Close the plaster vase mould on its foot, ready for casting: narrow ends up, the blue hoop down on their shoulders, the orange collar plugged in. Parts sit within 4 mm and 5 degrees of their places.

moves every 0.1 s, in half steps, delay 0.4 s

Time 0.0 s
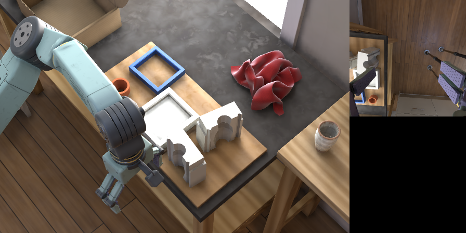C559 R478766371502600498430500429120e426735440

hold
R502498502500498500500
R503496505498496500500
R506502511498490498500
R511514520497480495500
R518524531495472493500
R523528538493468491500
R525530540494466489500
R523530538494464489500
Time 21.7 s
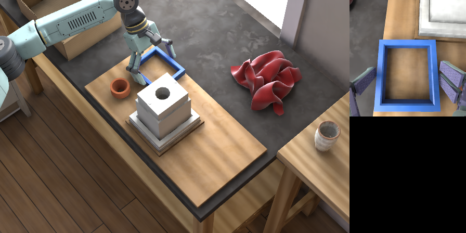C559 R484833492532589467428500431115e385790471

hold
R500494500
R500480500500498500500
R500462500500494500500
R500448502500484500500
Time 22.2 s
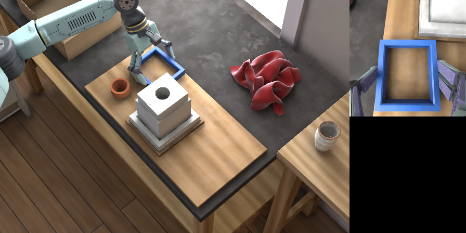C559 R484833492532589467428500431109e385790471

R502436502500476500500
R502426500500468500500
R502420500500464500500
R500418502500464500500
R500418502500464500500
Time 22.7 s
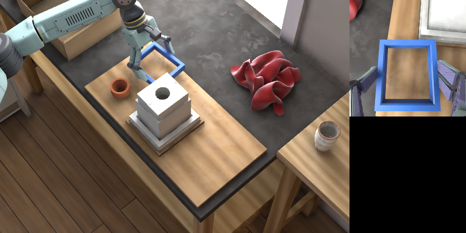C559 R484826492533589469432500427109e383787472

R500422500500464500500
R501424496500462500500
R504434488500462500500
R505446477500462498500e488470498
R505462464500464498500e486476498
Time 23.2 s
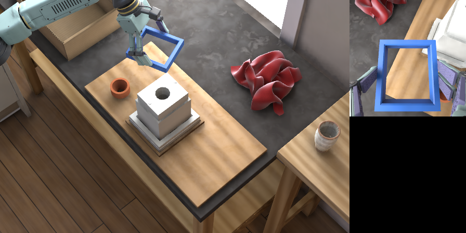C559 R484805493541589481458500409109e378776473

R507476451498464500500
R509490439498464500500
R510498431500464500500
R508498430500464500500
R510498431498464500500
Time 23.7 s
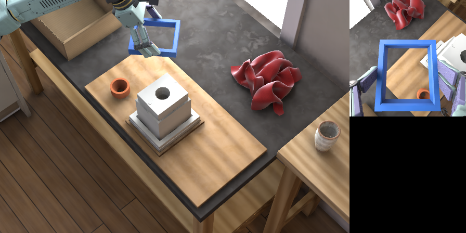C559 R485789488546589497493501400109e374766472

R510500429498462500500
R510500429500462502500
R511500427500464502500
R510504433500464500500
R506510446498466500500e538482489
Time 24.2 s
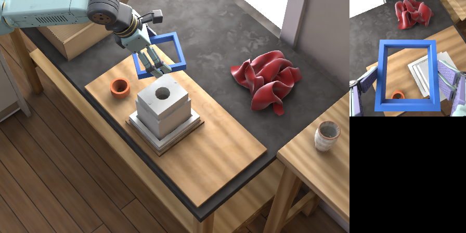C559 R487788470544589512527500404109e373757470

R503514464498474500500e537506497
R503518480500482500500e530520502
R501514492500488500500e518516503
hold
hold
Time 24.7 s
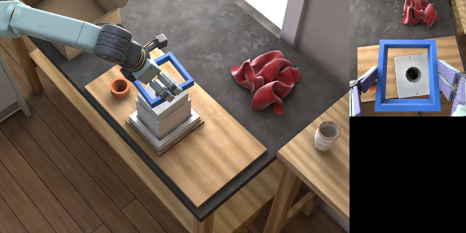C559 R490789452538589526557500418109e383748467

hold
R500510500
R500520500
R500524500
R498520500
